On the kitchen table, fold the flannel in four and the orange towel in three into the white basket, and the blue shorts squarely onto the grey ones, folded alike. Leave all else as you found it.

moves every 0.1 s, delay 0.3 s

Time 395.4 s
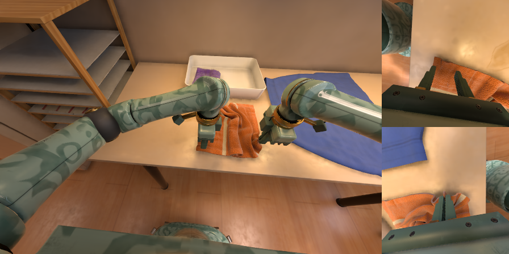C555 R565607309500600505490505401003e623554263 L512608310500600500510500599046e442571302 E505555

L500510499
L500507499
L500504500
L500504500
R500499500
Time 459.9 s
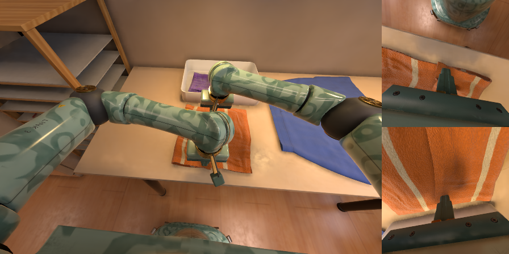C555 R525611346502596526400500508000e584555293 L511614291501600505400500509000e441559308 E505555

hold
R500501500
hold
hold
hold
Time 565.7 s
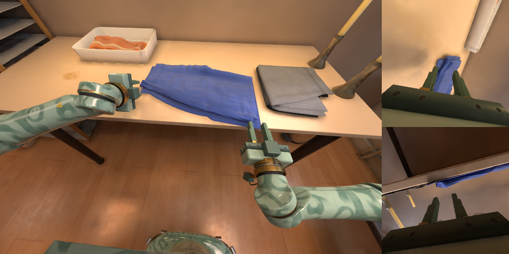C555 R553586313510504599400500510032e618573252 L451584354508553584504415553036e381562276 E505555

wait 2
R499495506497500499500 L501495501497500501500
R499489512493500498497 L502491502495501502497
R498486518489499497500 L503488504492501502500
R496486521486498496500 L505488505490501502500
R494489523485497495500e497480520 L507490505490502503497
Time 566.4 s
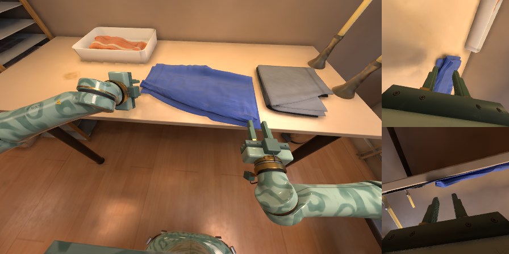C555 R552585315510507599401501510032e618573253 L451583355508555583505417555036e382561277 E505555

R493491523484497494500e496479522 L509492505491503503495
R493493522484497493500e494480522 L509494505491503503500
R492495520484496493497 L510495504490503503500
R492497517484496493500 L510496504490502503500
R492497513484496493497 L510497504491502503495
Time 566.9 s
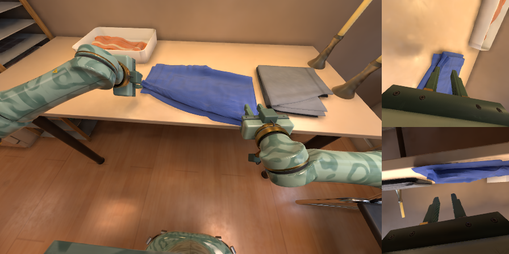C555 R550579327509532594401512505029e617564262 L455578358507569572512428568028e387557285 E505555

R493498509486494493500 L510499504492503503500
R493499507487492492500 L509499504492503502500
R493500505487491492500 L509499504492503502500
R493499504488490492495 L509499504492503502495
R494499504488490493500 L508499504493504502500
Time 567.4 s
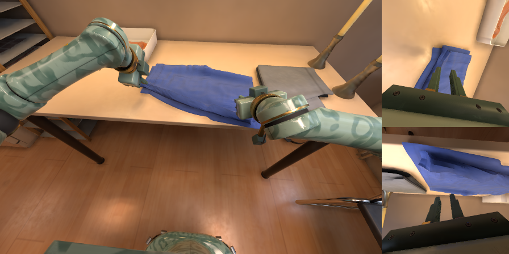C555 R546578335506556583404525491022e613555272 L460577360505581559520441578023e395553293 E505555

R494499504488490493500 L508499503493504502500
R493499503488490492500 L509499503492503502500
R494499503488490492496 L509499503492503502496
R494499503488490492500 L509499503493503502500
R494499502488490492497 L509500503493504502497
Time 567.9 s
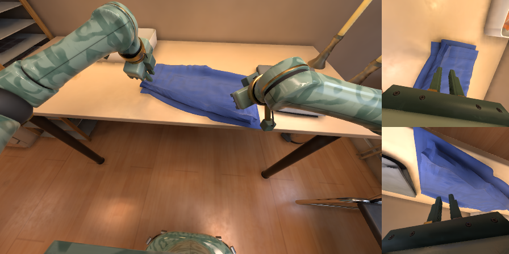C555 R543578337502573568412533467017e610548277 L464577363505588546527454585018e402549298 E505555

R494500502488490492500 L509499503493504502500
R494500502488490493500 L509499502493503502500
R494499503488490494500 L510500502492503502500
R494500502488489496500 L510500502492504502500
R494502502487489498500 L510502502491504502500
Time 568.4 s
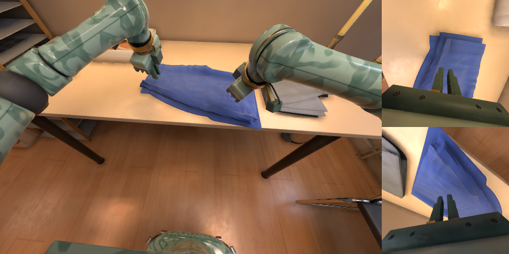C555 R540578339503587550425535443010e604542282 L469577365503594533534468588011e411546303 E505555

R495503502487489499497 L510503501491504502497
R495504502488488499500 L510506501491504502500
R495505502488488499500 L510507501492504502500
R494507502487489500500 L510508501492504501500
R494507502487489500500 L510509502491504501495
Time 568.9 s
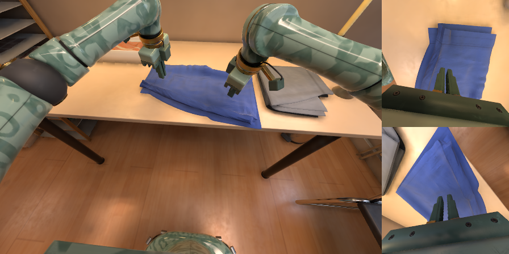C555 R537579341499596528441522422010e597539287 L474578366501599517542485590005e422542307 E505555

R494508501487488499495 L510510502491504502500
R495508501488489499500 L511510500492504502500
R496507501491491499500 L509508500493503502500
R497505500493493499500 L506506500495502501500
L503503499
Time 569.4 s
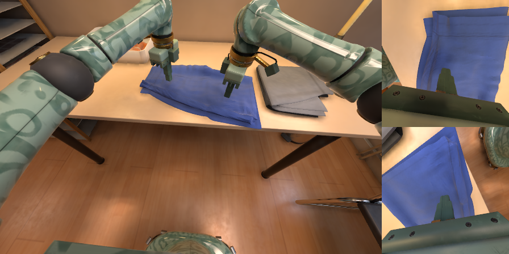C555 R534583342497600502460501408000e589540291 L480583367498600500549501587000e438541308 E505555

hold
L500499499
hold
hold
hold
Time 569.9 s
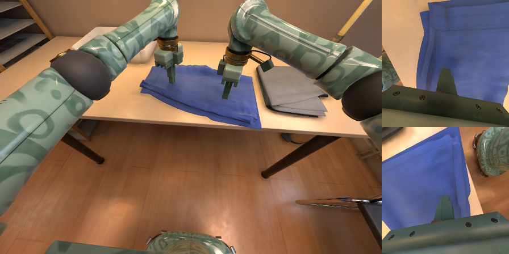C555 R532585342498600493467493406000e583540293 L482585367497600494551507586000e448539308 E505555

R500505499 L499504498
R500510498 L498508497
R500513498 L498511497
R499512498 L498511496
R499512497 L498510496
R499511497 L498509496
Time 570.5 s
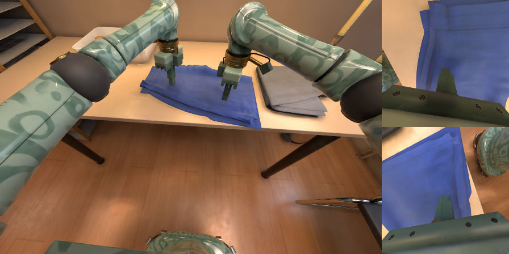C555 R533588342498600494467493406000e583541293 L482587367496600494551507586000e446541308 E505555

R500506499 L499506497
R500502499
hold
hold
hold
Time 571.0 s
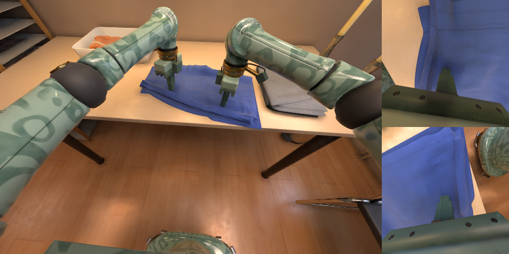C555 R532594341498600494467493406000e583545292 L481593365497600494551507586000e443545308 E505555

R500500500 L500500500
R500501500 L500501500
R500501499 L500501499
R500501499 L500501499
R500501499 L499502499
R500501500 L500502499
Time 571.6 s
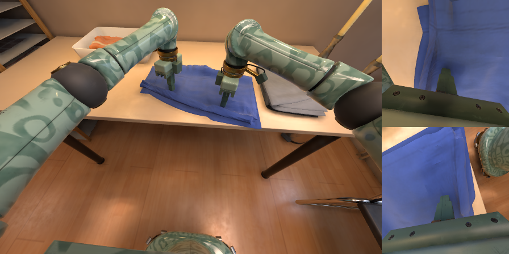C555 R532594341498600494467493406000e583545292 L481593365497600494551507586000e443545308 E505555

R500501500
hold
hold
hold
hold
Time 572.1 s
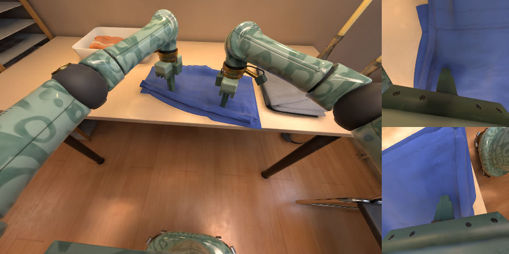C555 R532595341498600494467493406000e583546292 L481594365497600494551507586000e443546308 E505555

R500500499 L500501499
R500501499
R500502499
hold
hold
R500500500
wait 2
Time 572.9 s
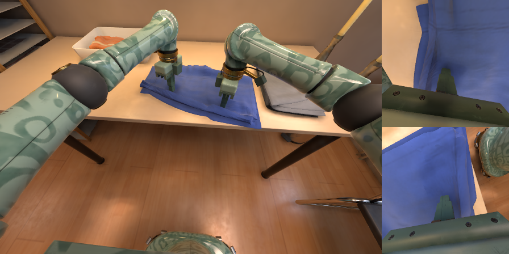C555 R532596341498600494467493406000e583547292 L481594365497600494551507586000e443546308 E505555

hold
hold
R500501499 L500502499
hold
R500501500 L500501499
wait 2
R500501499500501500510 L499501499500500500510
R499501497 L498501498
R499501496500500500511 L498501496500500500510
R498501495 L497501495
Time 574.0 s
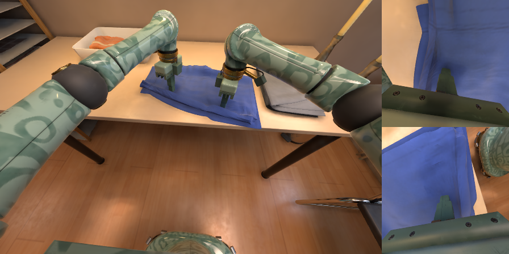C555 R532596341498600494467493406000e583547292 L481594365497600494551507586000e443546308 E505555

R498501494499500500509 L496501495499500500510
R498501493 L496501494
R499501494500500500509 L497502495500500501509
R498501494 L497501495
R498502495499500501510 L496501495499500500510
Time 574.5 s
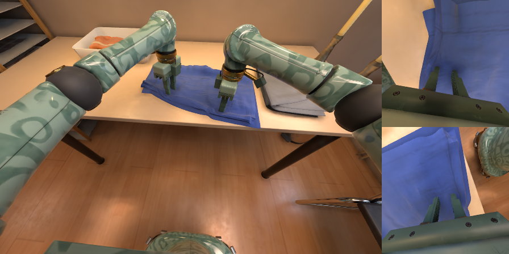C555 R532596339498600494467493406028e584547292 L480594363497600494551507586030e439547308 E505555

R498501494 L496501494
R498502494499500500509 L496502495500500500510
R498501493 L496502494
R498502494500500500509 L496502495499499501510
R498501494 L496501494
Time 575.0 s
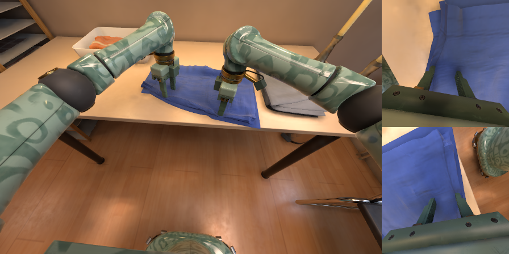C555 R530596336497600494467493406055e586547292 L478594361497600494551507586058e435548308 E505555

R499501494499500500510 L496502495499500500509
R498501493 L496502494
R498502494499500500509 L497502494499500500510
R499501494 L496502494
R499502495 L496502495
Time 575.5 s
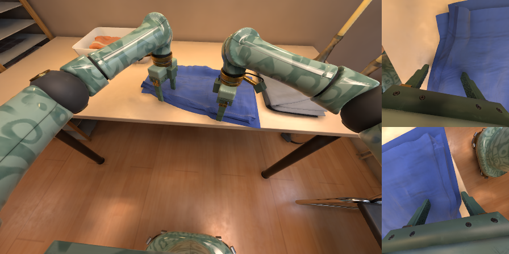C555 R530596334498600494467494406075e587546291 L477594358497600495551506586078e430549307 E505555

R499501496
hold
hold
hold
R500499498 L499499499
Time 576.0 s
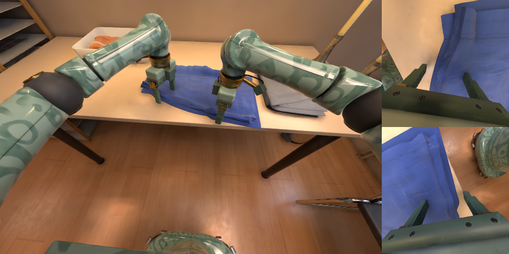C555 R529596332498600494467494406085e587546291 L476594356497600495551506586088e427549307 E505555

R500496498 L499496499
R500495499 L499495499
R500495499 L499495499500500501500
R499497497 L499497498
R499499496 L498499497
R498499495 L497499495
R498499493 L497499494
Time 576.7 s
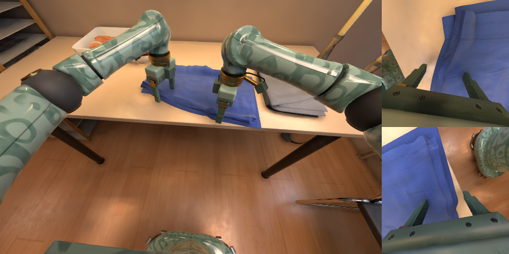C555 R529594331498600494467493406084e588545291 L475592356496600494551507586088e427548307 E505555

R497499492 L496499492
R497500490 L495500491
R496500489 L494500490
R496500487 L494499489
R496499486 L493499487
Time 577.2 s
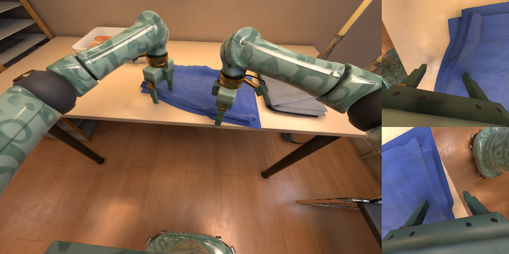C555 R528594328498600494467493406084e588545291 L473592353496600494551507586088e424548306 E505555

R496499486 L493499486
R496499487 L494499488
R497500490 L495499491
R498500495
hold
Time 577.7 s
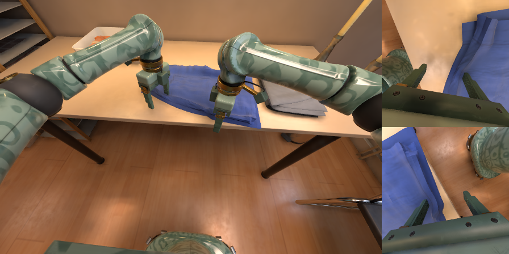C555 R525594321498600494467493406084e590544290 L470592346496600494551507586088e417548304 E505555

R500499499
R500499499
L500499499
R499501496 L498500496
R497501492 L496501493500500500497
R496501487 L494501488
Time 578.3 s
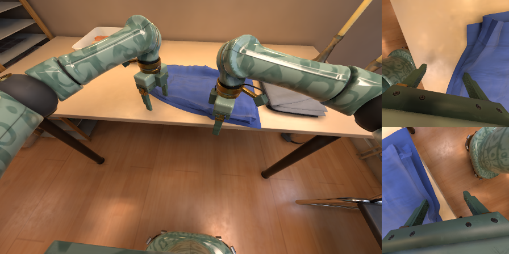C555 R525594319498600494467493406084e590544290 L469592345496600494551507586088e414548303 E505555

R495501484500500500496 L491501485500500500493
R494500483 L491500484
R494499484500501500496 L492498486500500500496
R495495487500503500500 L494494489500502500500
R496490490500506499496 L497490493500505499496
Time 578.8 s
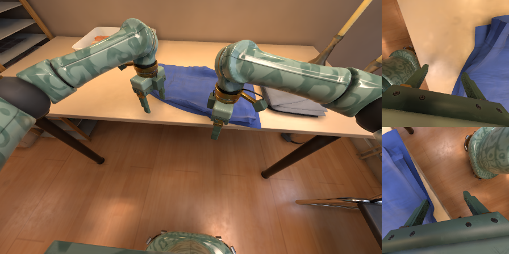C555 R523595315498600494467493406080e591544290 L466593340496600494551507586080e409549302 E505555

R496485492501507499500 L498484496500506499500
R496482493502508499496 L498481497500507499496
R495482493502509499500 L499483498501508499500
R493485494502510498497e494486503 L501487499501509498497
R491488494502513498500 L502490500500510498500
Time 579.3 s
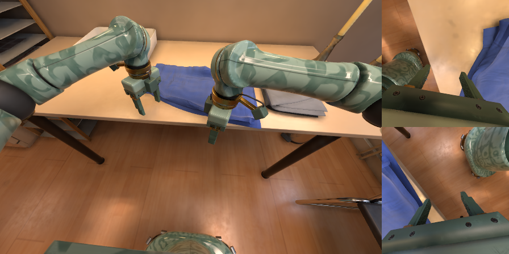C555 R520591309498600495460495409072e591539290 L464589336497600495556506583072e404546300 E505555

R490489494502515499496 L503491501500511498497
R489489494503515499500 L505491501501512498500
R487490495503514499497 L507492501501512498496
R485491495503514499500 L508494501500512497500
R484492495503515500496 L508494501500512497497
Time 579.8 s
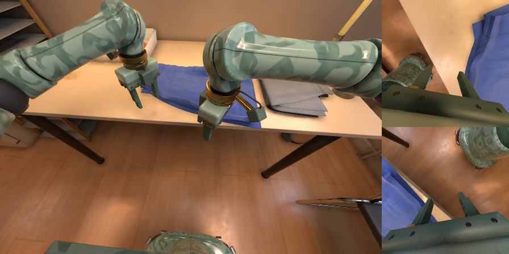C555 R516583306500600500441500420061e587531292 L464582335499600495570504572062e404544300 E505555

R484492495503515500500 L508494501501512498500
R484493495503515499497 L508495501501511498496
R484494495503515499500 L509496500501511498500
R483495495503514499500 L508497500501512498500
R484496495503513500500e481490501 L508497499501511498500e507507502
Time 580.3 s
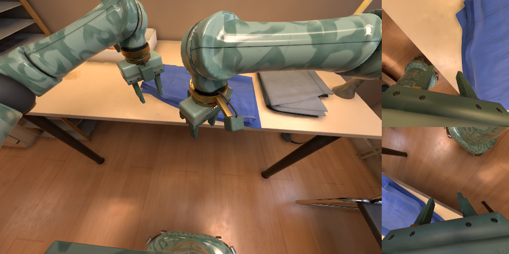C555 R508579303503600506421505439054e579521293 L468579336502600496584500554055e407544301 E505555

R484497496503512500495e482494501 L508497499501510498496
R484498496503510501500e482493500 L507498499501509498500
R483497496504509501500e483491499 L507498498501508498500
R483497496504509501500 L507498497501508498500
R483498496503509501497 L507498497502509498496
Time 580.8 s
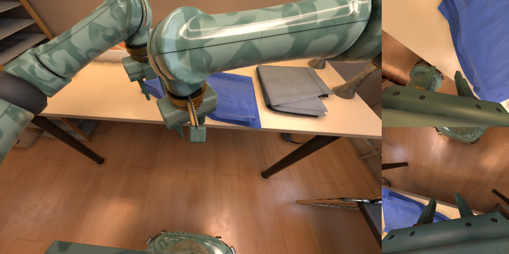C555 R500576301506599510408510462046e568514294 L473577336505600496593497536047e411546303 E505555

R483499496503509501500 L507498496502509498500
R483499497503509501500 L508498496501508498500
R482499497503509501500 L508498496501508498500
R483499497503508501497 L507499496501508498497
R486499497503507501500 L506499496501507498500
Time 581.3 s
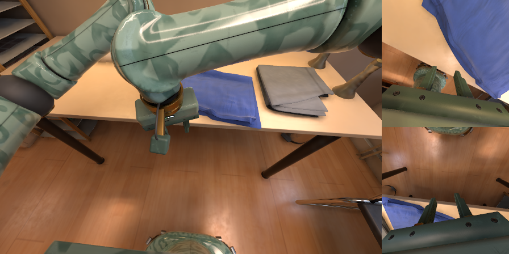C555 R490575300507599516403510479043e558509293 L476577335508600498598493520043e413548303 E505555

R490499498502505501500 L504499496501505499500
R494499499
L501500499
hold
hold
